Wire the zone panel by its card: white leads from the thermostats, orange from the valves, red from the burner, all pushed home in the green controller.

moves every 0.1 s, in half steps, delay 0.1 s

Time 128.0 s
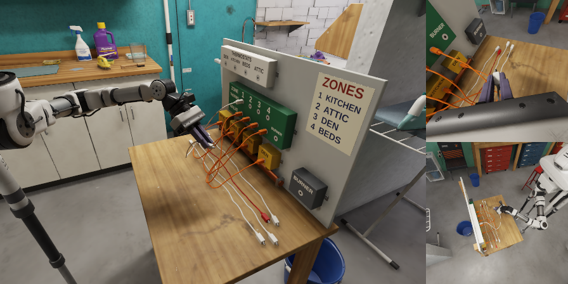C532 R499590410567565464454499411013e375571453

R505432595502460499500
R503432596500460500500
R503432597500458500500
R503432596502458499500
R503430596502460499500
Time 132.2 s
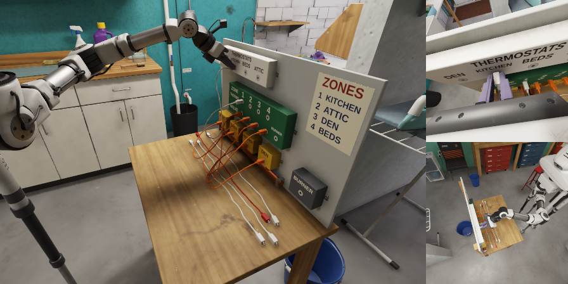C532 R520551481568566532543500410013e395538452

R499498498500500500511
hold
hold
hold
R500500500
hold
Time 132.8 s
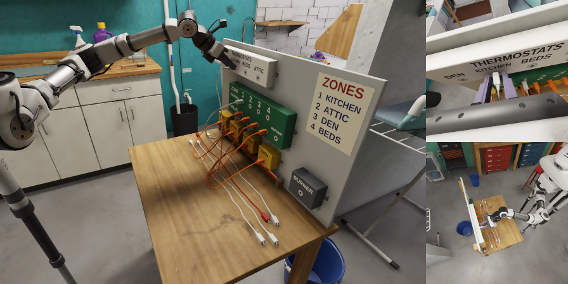C532 R520550481568566532543500410024e395537452

R498500501
R481496493
R461492483500502500500
R435488466500508500500
R418492452500514500500
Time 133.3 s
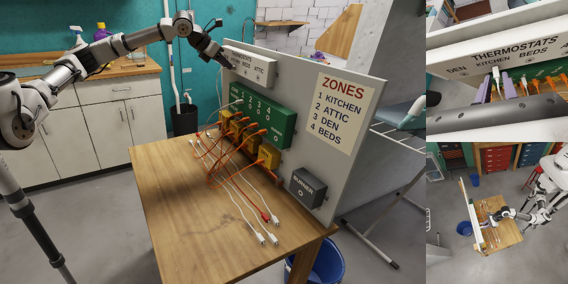C532 R513549477569565531541500409024e387537453

R428510430500520500500
R449532411500526500500
R472548398498530501500
R486554395498530501500
R496556394498530501500
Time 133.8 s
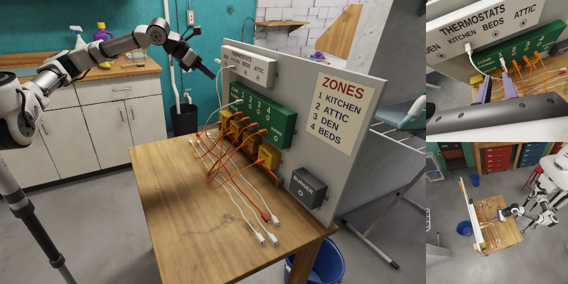C532 R501556455575565515520500402024e372545453

R503558396498530501500
R510558398500530500500
R517560400500530500500
R521560401500528500500
R526560404500528500500
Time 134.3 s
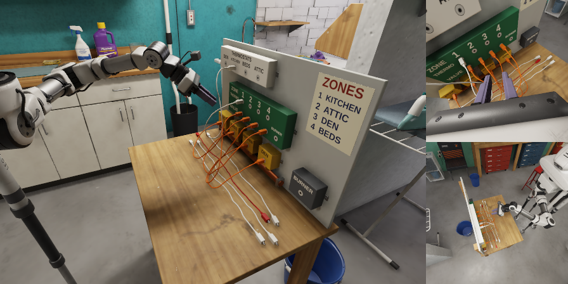C532 R504571429576565496495500400024e375554454

R529560405500528500500
R531560406498530501500
R536560407498530501500
R538560408500528500500
R538560408500528500500
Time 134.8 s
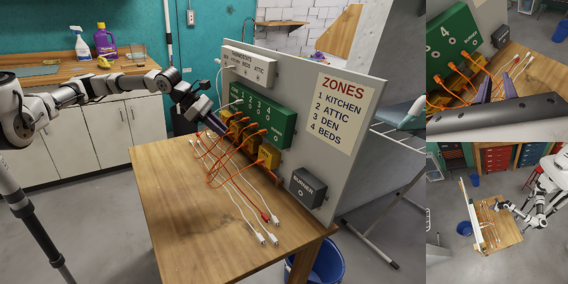C532 R513587404573565476469500405024e389563454

R536558409500528500500
R537558411500528500500
R537560411500528500500
R535562411500530500500
R533564412500530500500
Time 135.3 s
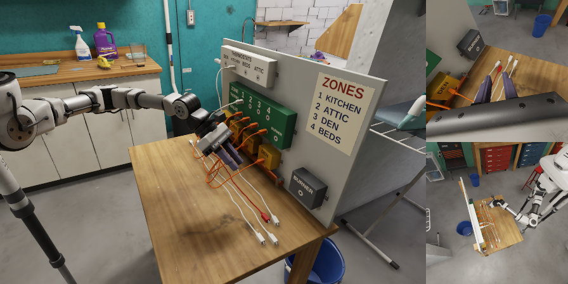C532 R522602381564565458446500416024e407572449

R532568416500528500500
R532574423499528498500
R530582430499528498500
R526584442500526500500
R518574459500516500500
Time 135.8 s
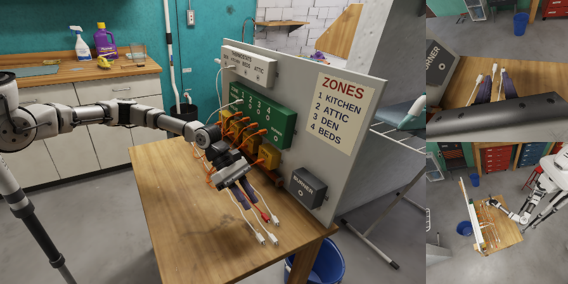C532 R531622361552564444426500432024e423583440

R512554477500506500500
R506528492
R502510499
hold
hold
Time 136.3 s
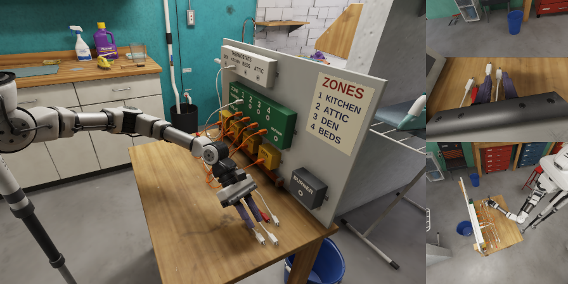C532 R532630358550564442424500434024e425586437

hold
R503502497500506500500
R506508492500514500500
R512516484500524500500
R512522479500530500500
R510528480500530500500
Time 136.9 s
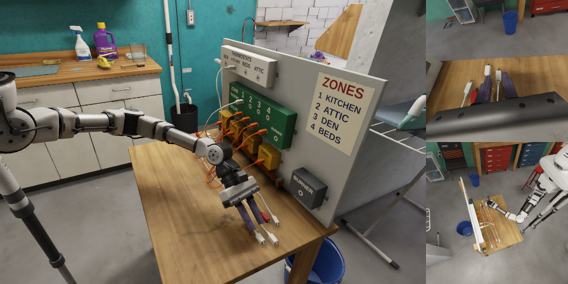C532 R534632356543564437417500444024e430589433

R508532485500528500500
R507528489
R504524492500506500500
R501514497
hold
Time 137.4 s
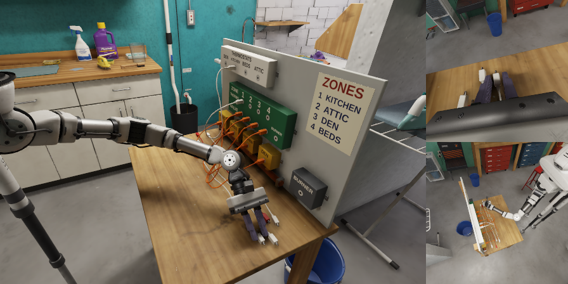C532 R536639353532564431409500458024e434593427

hold
hold
R500500500
hold
hold
R500500500500500500476
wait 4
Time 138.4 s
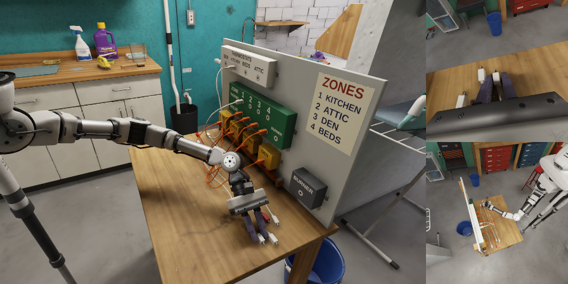C532 R536639353532564431409500458013e434593428

hold
R500490492
R499472475
R498444453
R494416428
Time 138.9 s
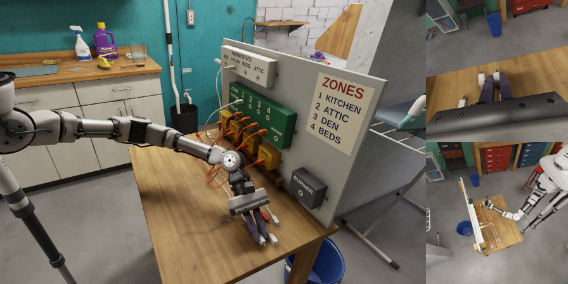C532 R535634348532565431409500458013e436590428

R492398414
R490392409
R489390411499494498500
R487388418499486498500
R483382428498478501500
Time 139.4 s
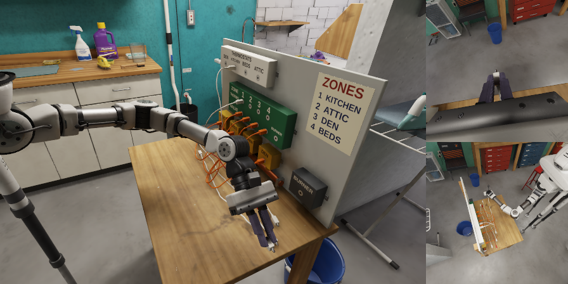C532 R533606326536565433411501454013e446572426

R479378440498474501500e524408490
R474374451500470500500e518406492
R471372461500470500500e510404491
R468368470498470501500
R466366477498472501500
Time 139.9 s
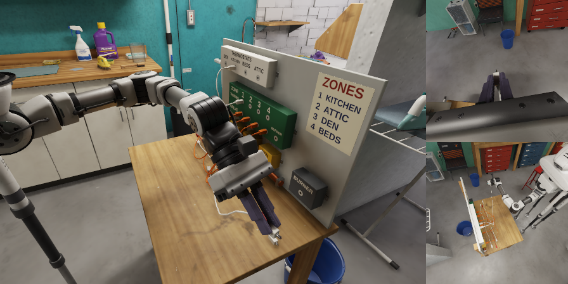C532 R526574314551564443426500433013e450547423

R463366482500472500500
R463368482500470500500
R461368483500470500500
R460368485500472500500e501430464
R454374502500472500500e511464467
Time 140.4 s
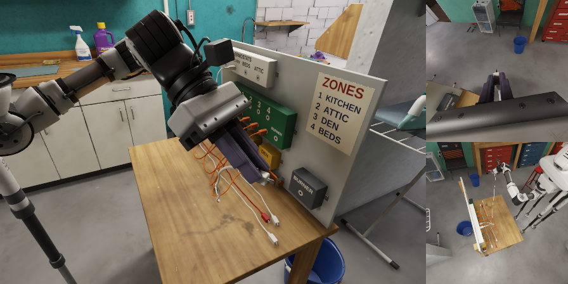C532 R516539310564565458445500416013e448522416

R450384528498472501500e509486481
R449420564500472500500e493500511
R455472602501472502500e468514550
R464524627501470502500e445526578
R474556632501470502500e435538587
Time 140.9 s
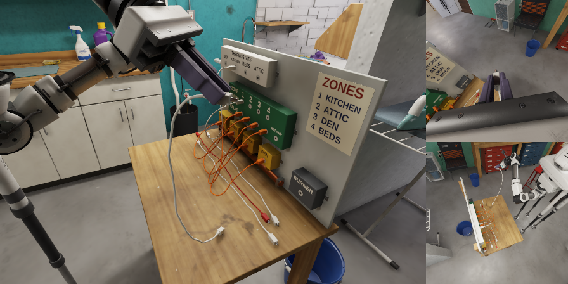C532 R504524329573564475468500405013e443523422

R480568630501472502500e430546585
R480574628501472502500e416540581
R480574628501470502500e409540577
R480572628503470501500
R479572626503470501500
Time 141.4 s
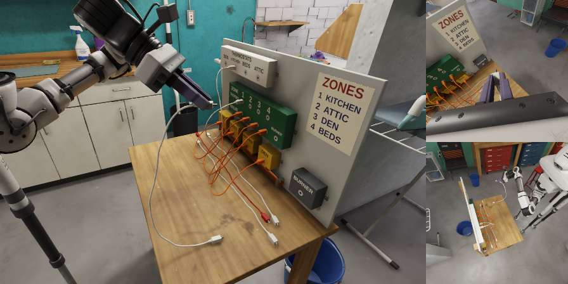C532 R498542362576565495494500400013e422534442

R477572627501472502500
R477570627500472500500
R479568626500470500500
R487568626501470502500
R500570626501470502500
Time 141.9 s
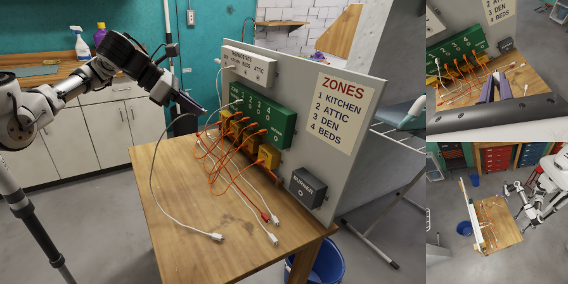C532 R493560394575565514519499402013e398550453

R523566625502472499500
R547560617502472499500
R576550602500474500500
R601538581500482500500
R617528566502490499500
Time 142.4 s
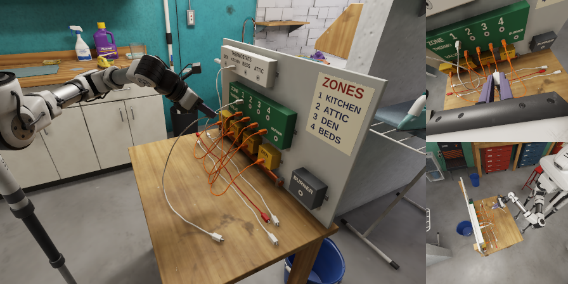C532 R507574422569565531541499409013e395559453

R625520557502496499500
R614514548
R587506536
R555500521
R525496507
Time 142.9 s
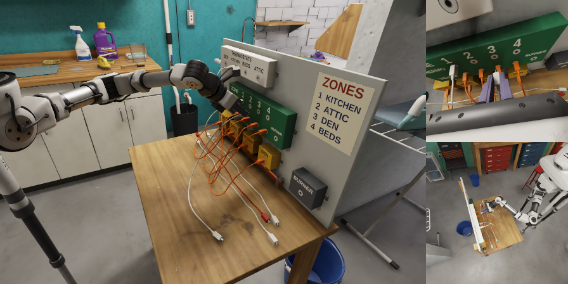C532 R531578434568565533543500410013e411560450

hold
hold
hold
hold
hold
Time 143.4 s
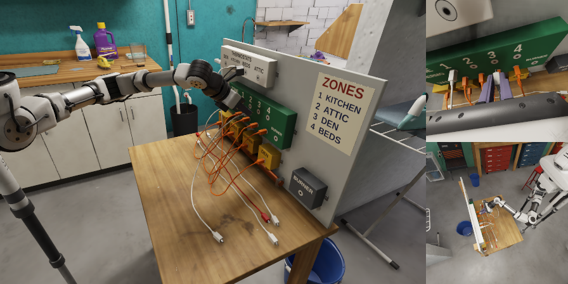C532 R532578434569565532542500409013e412560449

hold
R509502503
R517502507
R519502509
R519500509
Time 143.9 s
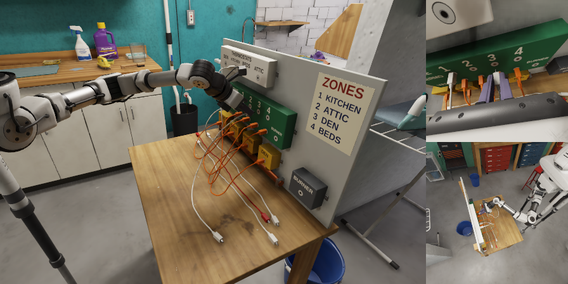C532 R534578435569565532542500409013e413560449

R519500509
R516500505
R513500507
R514498506
R519498509
